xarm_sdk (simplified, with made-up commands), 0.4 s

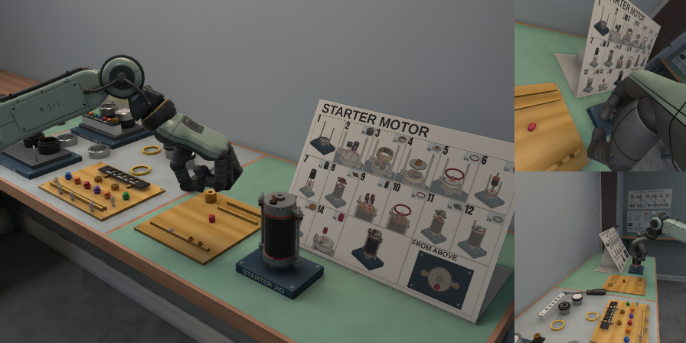R 574 177 124, 4 0 -100, 100 4 4, 5, tips 23 39 129, 24 73 131, 8 53 89, -13 48 80. Base. Camera 764 -689 580, -10 90 -42, 99 11 -1
arm.set_servo_cartesian([573.5, 177.1, 123.5, 177.8, 0.1, 92.5])
arm.set_gripper_position(34)
arm.move_thumb(22.6, 39.4, 129.2)
arm.move_index(23.9, 73.5, 130.9)
arm.move_middle(8.3, 52.8, 89.5)
arm.move_ring(-13.2, 48.5, 79.7)
base.move(0.0, 0.0, 0.0)

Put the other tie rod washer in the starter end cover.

arm.set_servo_cartesian([536.5, 192.4, 92.7, 178.1, 0.1, 75.5])
arm.move_thumb(22.7, 39.3, 129.2)
arm.move_index(23.9, 73.6, 130.9)
arm.move_middle(8.2, 52.9, 89.5)
arm.move_ring(-13.2, 48.0, 79.3)
base.move(0.1, 0.0, 0.0)
